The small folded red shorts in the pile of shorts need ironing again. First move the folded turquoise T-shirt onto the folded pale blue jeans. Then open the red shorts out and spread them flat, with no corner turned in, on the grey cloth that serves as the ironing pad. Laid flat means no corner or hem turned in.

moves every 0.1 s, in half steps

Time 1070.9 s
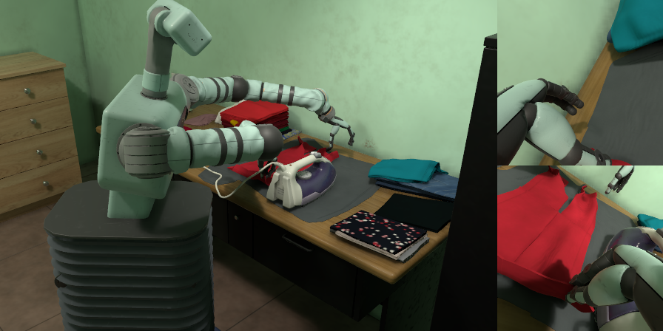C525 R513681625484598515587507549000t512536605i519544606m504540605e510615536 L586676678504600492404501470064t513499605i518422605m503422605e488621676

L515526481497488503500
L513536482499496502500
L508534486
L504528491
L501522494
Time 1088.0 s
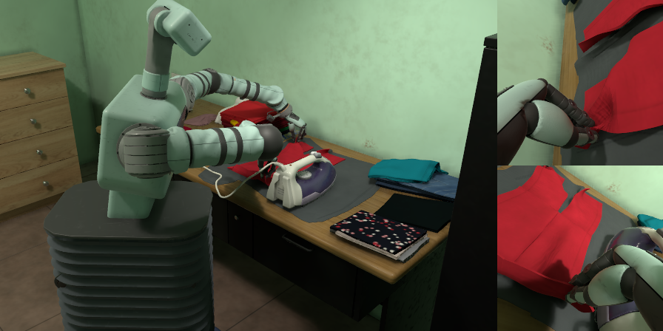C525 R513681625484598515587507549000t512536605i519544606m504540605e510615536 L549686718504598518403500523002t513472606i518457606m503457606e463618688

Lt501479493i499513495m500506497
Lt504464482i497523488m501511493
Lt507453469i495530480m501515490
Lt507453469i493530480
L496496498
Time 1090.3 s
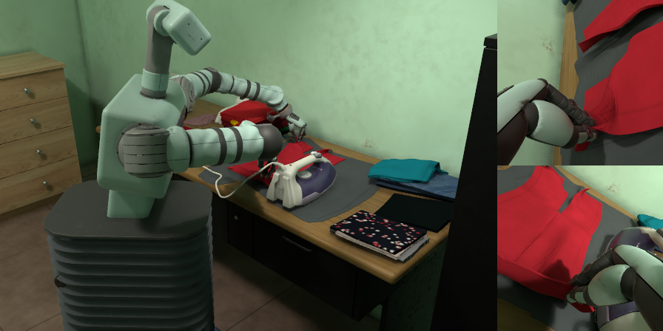C525 R513681625484598515587507549000t512536605i519544606m504540605e510614536 L549686718504598518403500523000t513470605i519458606m504460605e464617688

hold
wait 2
L499492497
L503490499
L506488501
L509486500
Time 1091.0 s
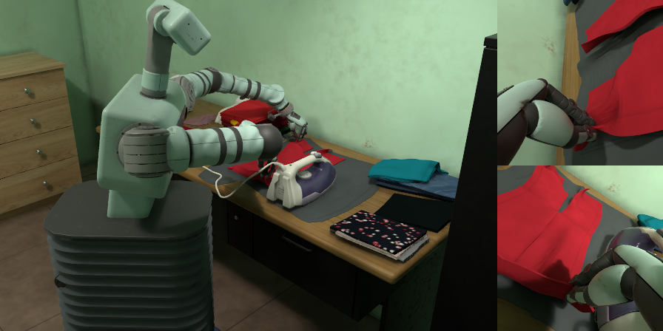C525 R513681625484598515587507549000t512536605i519544606m504540605e510614536 L550685719504598518403500523000t513470605i519458606m504460605e465617687

L512488499501498498500
L512490499502498495500
L512492497502498492500
L513494495502496490500
L511496496502496492500
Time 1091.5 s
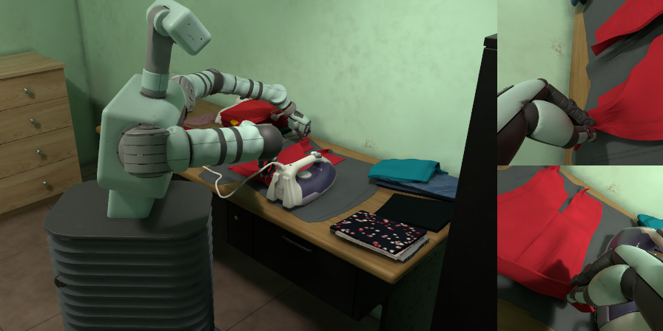C525 R513681625484598515587507549000t512536605i519544606m504540605e510614536 L555684719509598519402505521000t513470605i519458606m504461604e466618687

L506496496502498495500
hold
hold
hold
L495498502
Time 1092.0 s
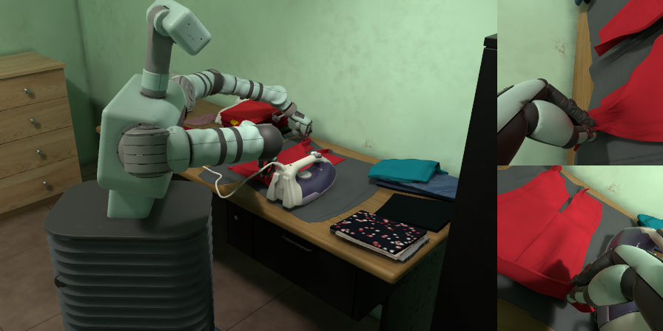C525 R513681625484598515587507549000t512536605i519544606m504540605e510614536 L556684718511597521402507520000t513470605i519458606m504461604e466618687

L493500506
L490504507503498499500
Ri495467479 L490510508
L490512508
L491512505
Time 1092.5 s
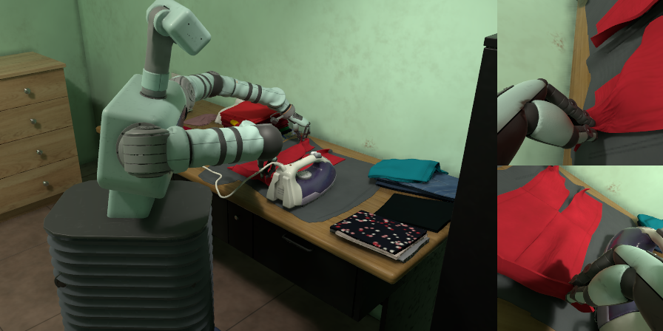C525 R513681625484598515587507549000t512536605i519544606m504540605e510614536 L554687721511597521402507519000t513470605i519458606m504461604e466620687

L493508501
L495506502
L496504500
hold
hold
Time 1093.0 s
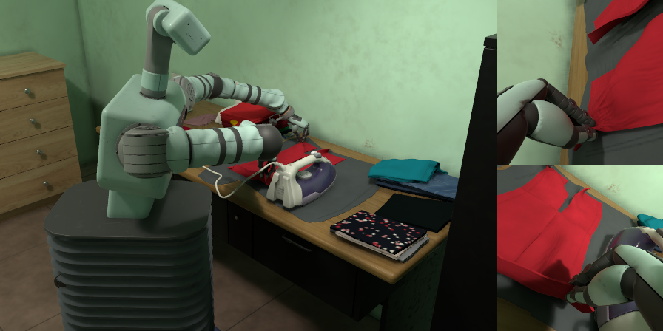C525 R513681625484598515587507549000t512536605i519544606m504540605e510615536 L554688722511597522402507519000t513470605i519458606m504460605e466622686

hold
L496502498
Lt505463479i496523487m501506495
Lt501490495i499500498m500488500
Lt500517500i500480501m499476501
Lt499524499i500475500m499474500
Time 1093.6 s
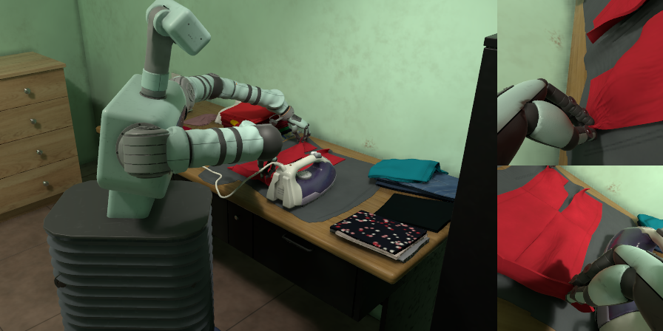C525 R513681625484598515587507549000t512536605i519544606m504540605e510615536 L553689722511597522402507519004t513469604i518453606m505449605e466622686

Lt500527499i499473498m498479499
Lt500514499i499486498m499490499
Lt500504500i499495499m499497500
hold
Li500501501
Lt500499500
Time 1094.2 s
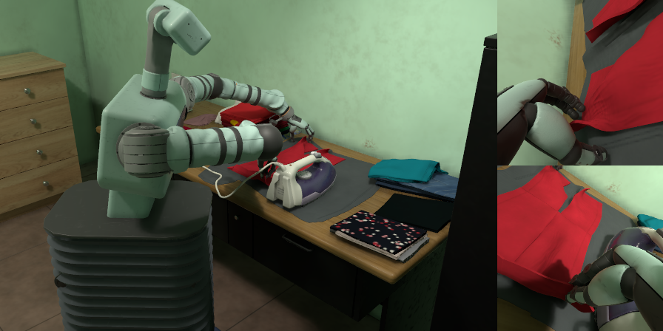C525 R513681625484598515587507549000t512536605i519544606m504540605e510614536 L553689722511597522402507519048t513491605i518430605m503430605e466622686

hold
L496494498
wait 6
L495494498
hold
L496490498
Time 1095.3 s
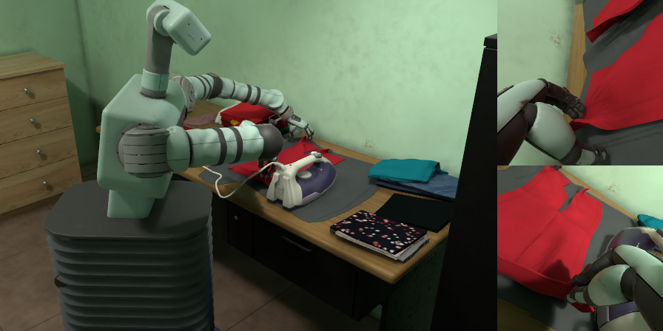C525 R513681625484598515587507549000t512536605i519544606m504540605e510614536 L553688722511597522402507519048t513491605i518430606m503430605e465621686

L496484498
L496474498
L496468498
L498466490
L499466484499500502500
